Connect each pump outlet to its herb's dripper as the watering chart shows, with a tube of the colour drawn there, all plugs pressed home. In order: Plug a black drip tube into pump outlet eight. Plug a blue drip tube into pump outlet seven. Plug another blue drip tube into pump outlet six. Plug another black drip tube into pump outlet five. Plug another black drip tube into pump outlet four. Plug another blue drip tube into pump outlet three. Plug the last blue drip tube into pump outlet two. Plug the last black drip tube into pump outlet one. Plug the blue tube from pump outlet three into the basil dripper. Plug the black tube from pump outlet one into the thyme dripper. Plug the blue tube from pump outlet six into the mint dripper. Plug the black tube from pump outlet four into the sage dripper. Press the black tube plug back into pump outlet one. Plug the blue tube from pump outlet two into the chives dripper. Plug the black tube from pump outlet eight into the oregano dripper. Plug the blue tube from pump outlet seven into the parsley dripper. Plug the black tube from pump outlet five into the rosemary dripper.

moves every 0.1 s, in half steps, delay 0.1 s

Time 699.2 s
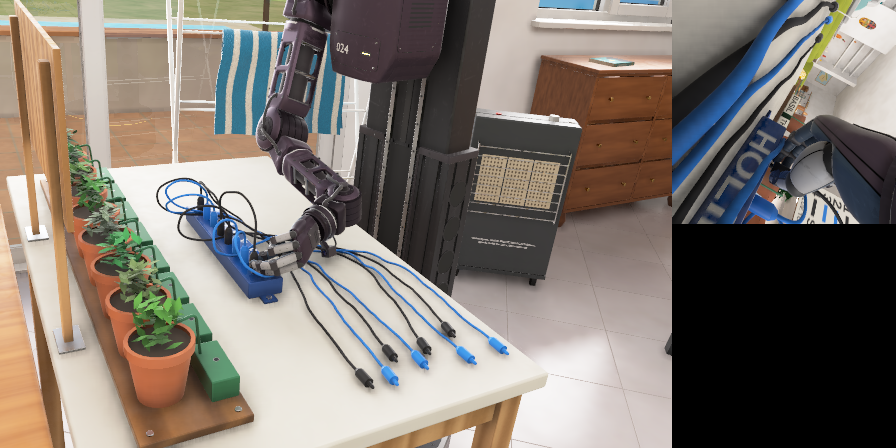C524 R479624483407529476525497403007t511530604i518549605m504549605r491534552l482534546e480595572

R500502498500500498500t507539475r500500498l500500498
Rt507537478i498481491m500481489r500500498
Rt506535480i498483492m500482490r500501498l500500498
Rt506533483i498484493m500483491r500501498l500501498
Rt506531485i499485494m500484492
Rt506530485r500501498
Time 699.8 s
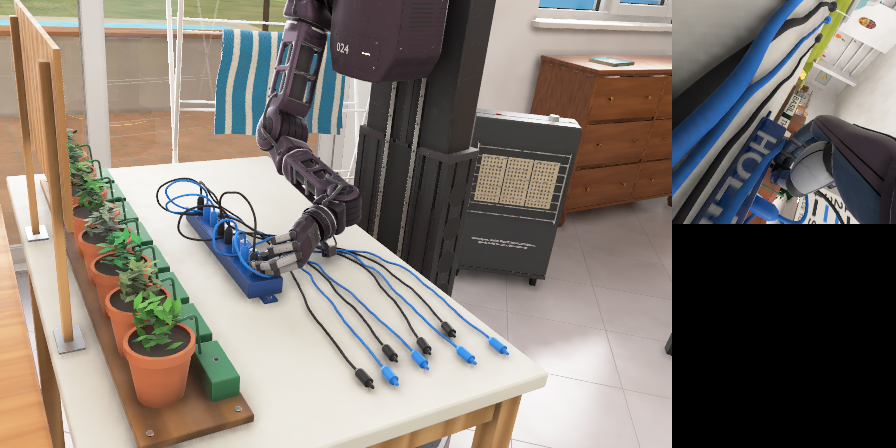C524 R479624483408530476525497403008t511530604i517549605m504550605r492535548l482534543e480595572

Rt506529486i500486494m500485492r500501499
Rt504520492i499492497m501490495r500500501l500500501
Rt502504498i499501499m502499498r500499505l500499503
R500500498t502495500i500506500m502505499l500499504
Rt502494500i500506500
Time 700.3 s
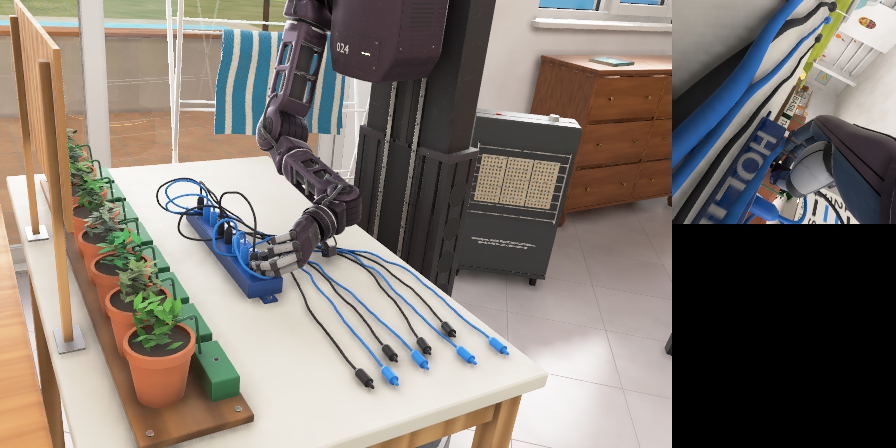C524 R479624483408530476525497403010t511529604i520550605m504551605r492534550l482534545e480595572

Rt502494500i500505500m501504500r500500502
Rt501497501i500502501m501502501r500500502l500500501
Rl500500501
Rt500501500m500499500r500500502l500500501
Ri500499500l501499503
R500498500502498498500
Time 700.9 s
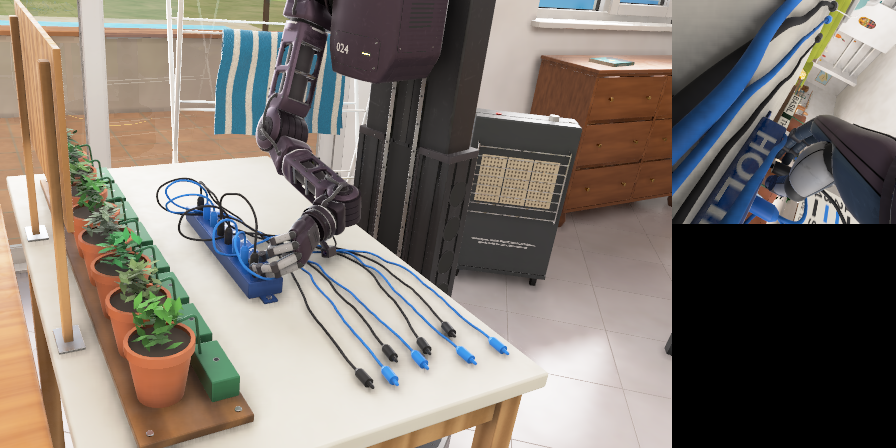C524 R479624483408530476525497403020t513523605i520555606m506555605r492534554l481534548e480595572

R500494502506494486500l500500501
R498490502508490474500
R496486502510488468500
R496484502512486468500l501500500
R496486502512486468500
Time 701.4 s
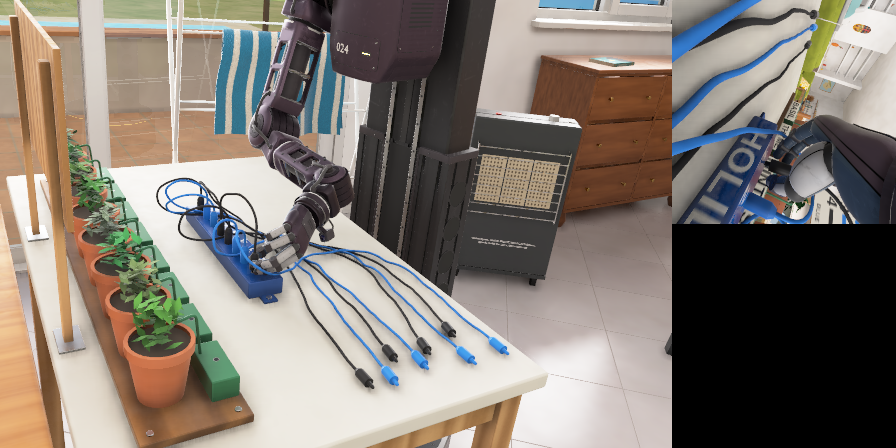C524 R479622483418550471532498405019t513524604i520555606m505555605r492534555l482533550e474595576

R496486500512486468500e456488504
R496486500514486468500
R494486500514486468500
R496486500516486470500
R496486500516486470500
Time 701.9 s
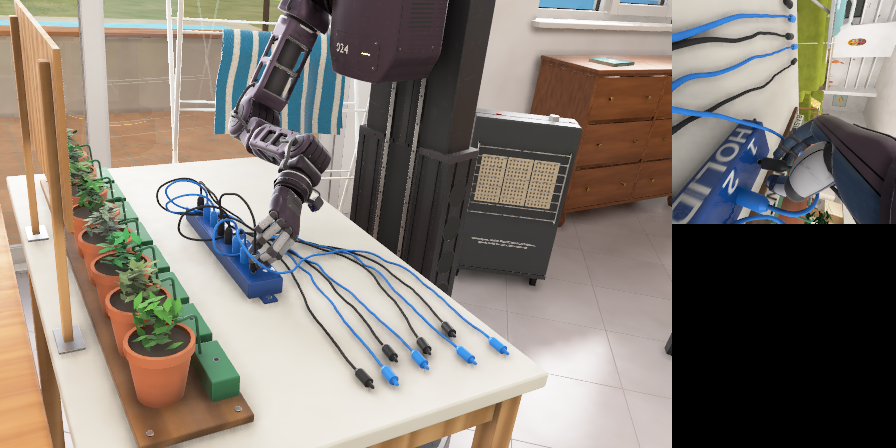C524 R478620484436571469542498409019t513524604i520555606m505555605r492534555l482533550e465592577

R496488500518488470500
R496488498518488468500
R496492498518486470500
R496494498518486470500
R496496498520488470500
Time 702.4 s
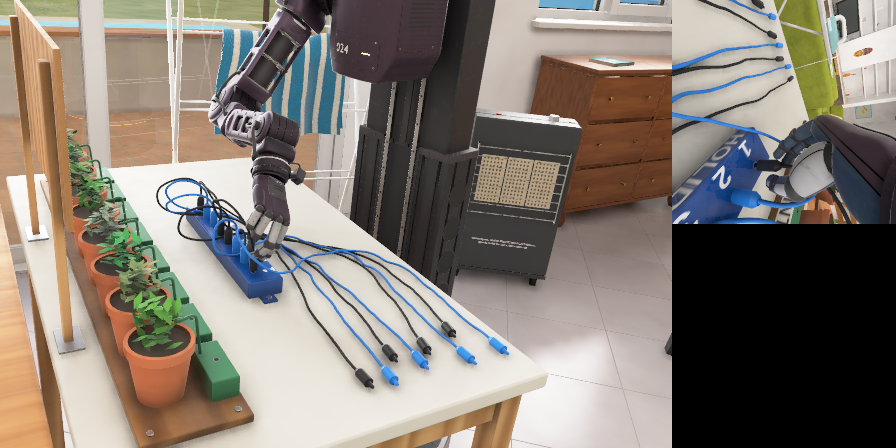C524 R478618484461589475552500415019t513524604i520555606m505555605r492534555l482533550e456586574

R496498498520488472500
R498498498516490478500
R500498498512494484500
hold
hold
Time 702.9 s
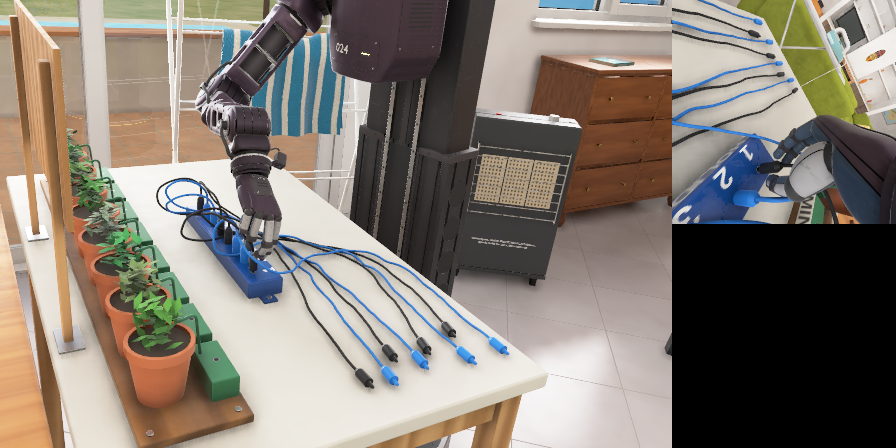C524 R478618484480597486559500419019t513524604i520555606m505555605r492534555l482533550e450581570

hold
hold
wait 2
R502502494t500501500i500496499m500498500
R500502490t500504500i500494499m500495500
Ri500494500
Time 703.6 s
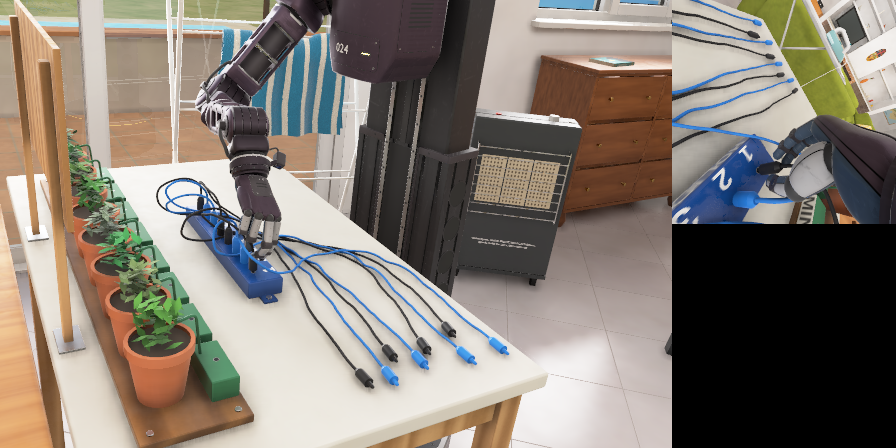C524 R478618483480597486559500419017t513524604i520553605m505554605r492534555l482533550e450581569

Rt500504500i500496500m500495500
R502500502t500504500
R504500506t500501500i500499500m499500500
R504502508t500507498i499496499m500497499
R504506508t500507498i499495499m500496499r500500499l500500499
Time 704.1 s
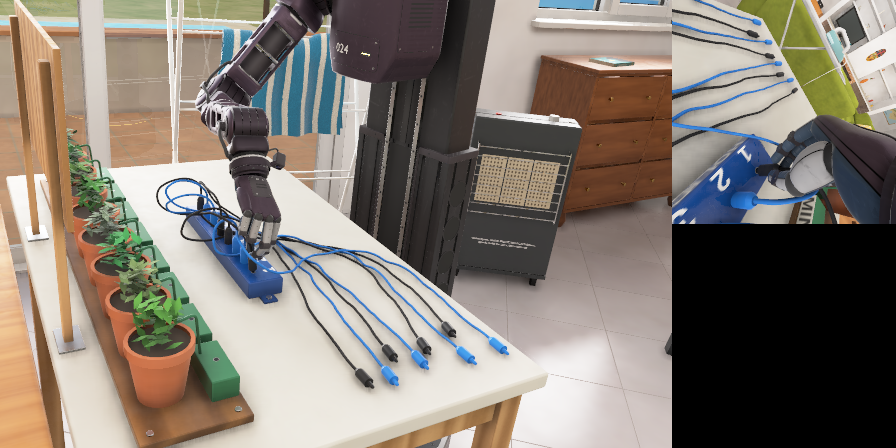C524 R478618483480597486559500419007t513529604i520548605m505549605r492534555l482533550e450581569

R502508504t500508497i499495498m500495498r500500498l500500498
R502512504t501508498i499495499
R500514502t501510497m500494498r500500498l500500498
R500516504t501511496i499495498m500493497r500500498l500500498
R500518502t502512496i499495498m500492497r500500498
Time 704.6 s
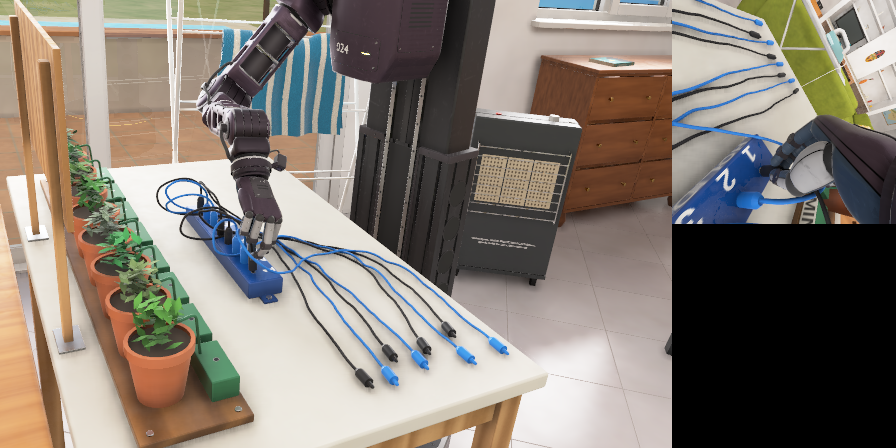C524 R478619484480597485559500419003t512531604i519544605m505549605r492534552l482533547e451581570

R502518502t502513495
R502516498t502515495i499495498m499491496r500501498l500501499
Rt503516494i499494498m499490496l500501499
R498514498t503517493i499494497l500501498
R496514500t503513495i499496498m500491496r500501498
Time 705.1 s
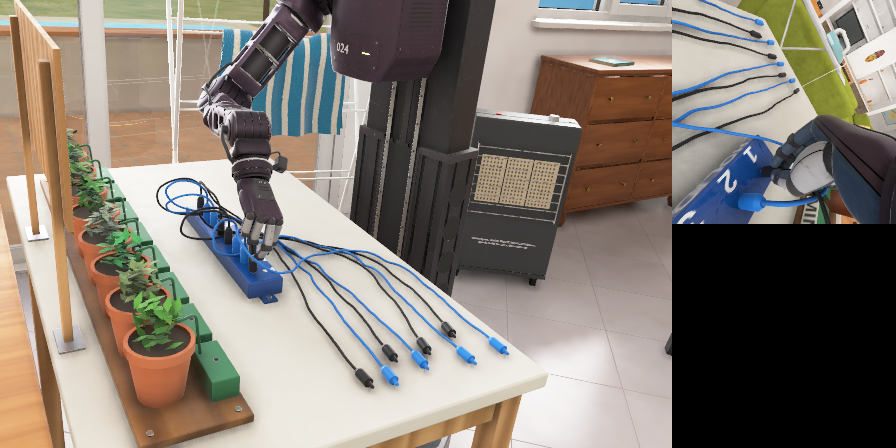C524 R479619484480597485559500419002t511532603i519542604m505549606r492535550l482534545e451581570

Rt502507498i500499499m500493497r500500499
Rt502504499i500500501m500494498r499500500l500499501
Rr500499502
hold
hold
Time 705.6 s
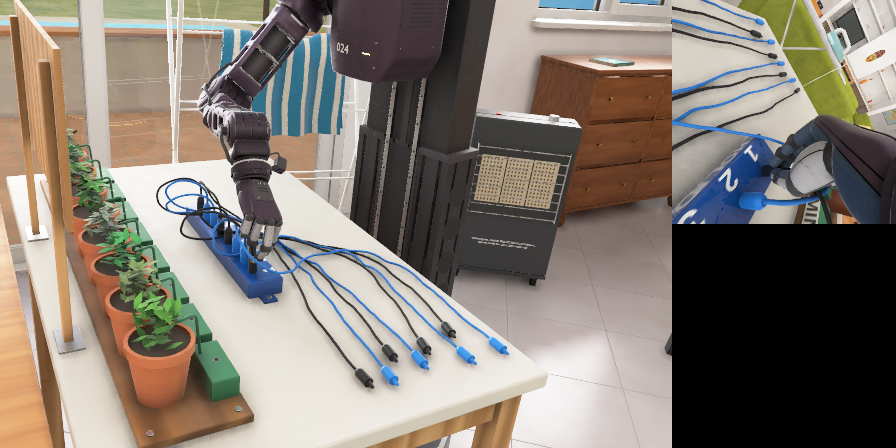C524 R478620484480597485559500419002t512532603i519543605m505550606r492535550l482534545e451581570

Ri500499499r500500501l501500501
hold
R500510502
hold
R502512504
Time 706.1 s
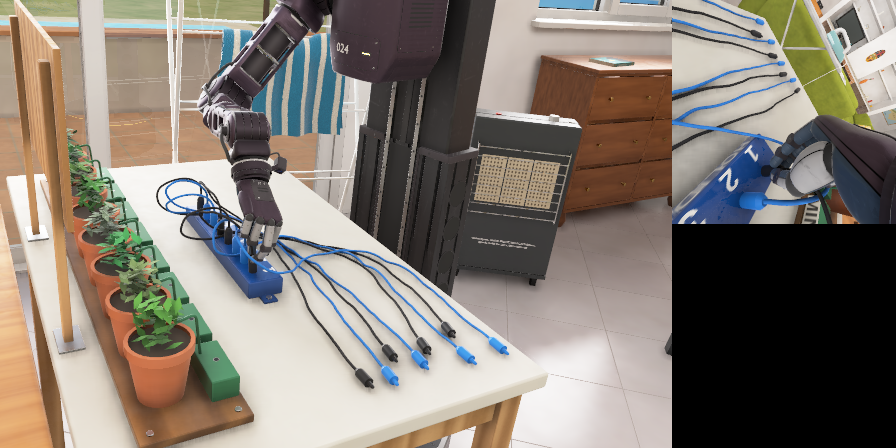C524 R478620484480597485559500419002t512532603i520543604m505549606r492534551l482534546e451582571

hold
R502512500
Rt501507498
Rt501505499
hold
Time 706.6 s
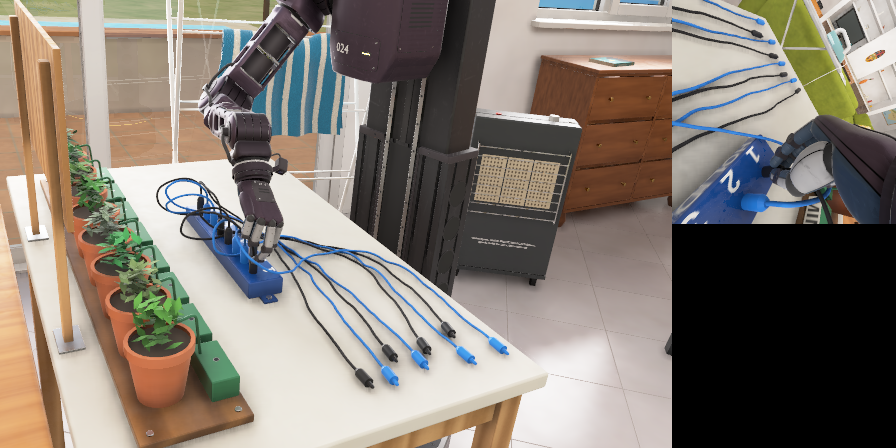C524 R479620484480597485559500419002t512531604i520542604m505549606r492534551l482534546e451582571

hold
R500506500t501504499i500501500m500495498
R500504500t501500500i500505501m501499499r500500502l500500501
R500502500t501494501i501510501m501504500r500499504l500499503
R504498502502498500500t500492501i501511501m501505500l500499503
R516486510504496496500t500492501i500509501m500505500
R526470520508494490500t500496500i500504500r500500502l500500501
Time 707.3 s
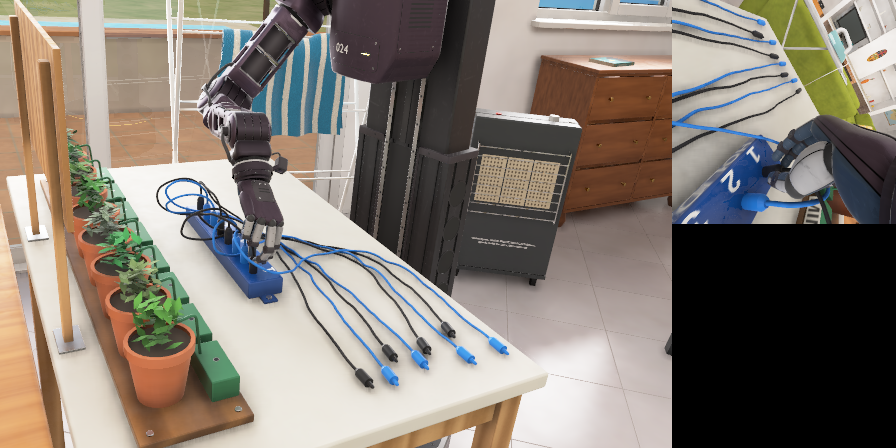C524 R480619485481597487560501420017t512525605i520554606m505554606r492533555l482533549e451582570

R526452538512490484500t500499500l500500501
R518440552518486480500e464474510
R506438556520482478500m500499500e446456510
R496442550522482476500r500500499e438442504
R496450532524482474500e448440488
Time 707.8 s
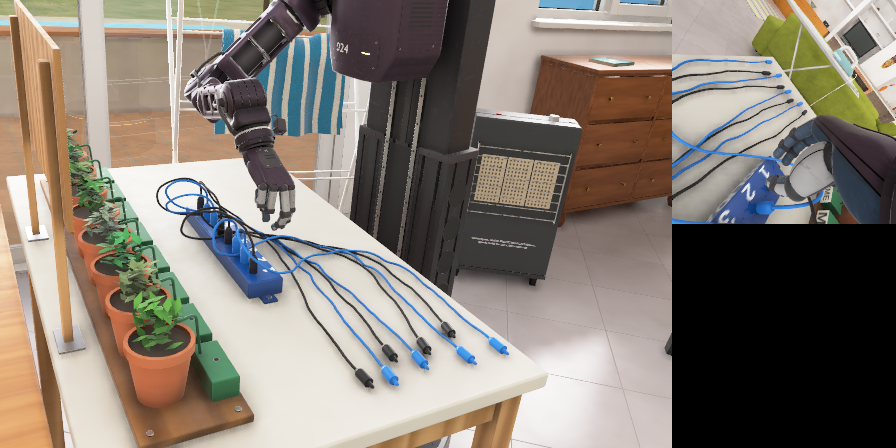C524 R483607496496600497568501427019t512524605i520555605m505555605r492533556l482533550e444577572

R504452508524482472500e466442470
R520450484524482472500e484442446
R534448468520484478500e497438432
R544446470508494492500e494436442
R546450482494506508500e490446466
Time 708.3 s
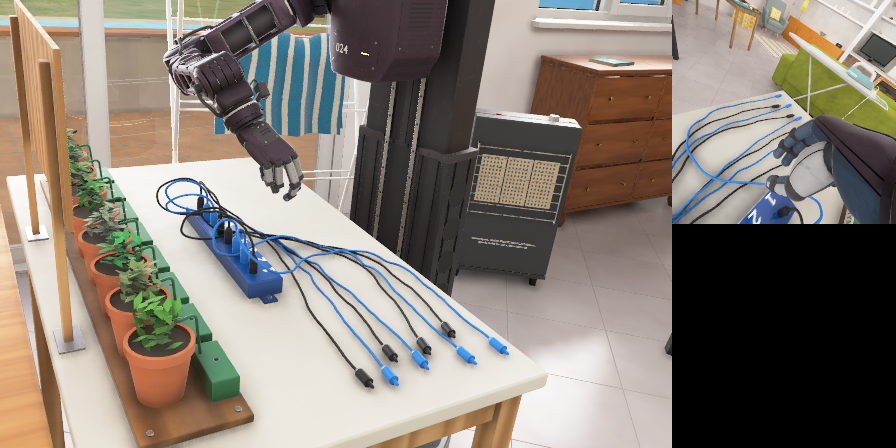C524 R489593494515597516578498437019t512524605i520555605m505555605r492533555l482533550e436559560

R540462498484514518500e488462486
R530476508480516524500
R524484512478518526500
R524486514476518524500
R526488514476518524500
